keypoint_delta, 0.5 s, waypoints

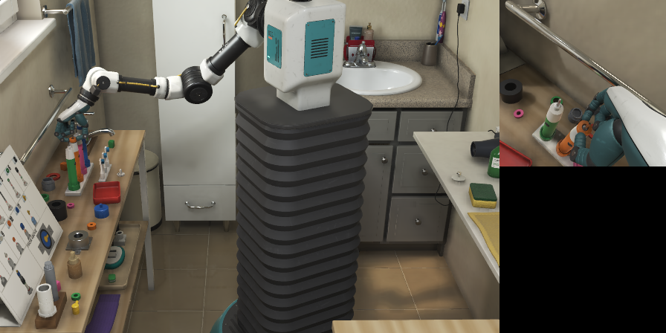R -566 886 1956, 7 97 -24, -96 0 -27, 9, tips 17 29 106, 18 62 108, 6 44 66, -10 42 59, -22 40 54. Base. Camera 1040, 0 44 90, 100 0 0

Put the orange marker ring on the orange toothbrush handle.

R501504501495500498503500501t500502499i501498499r500500500l501500500 B500500500
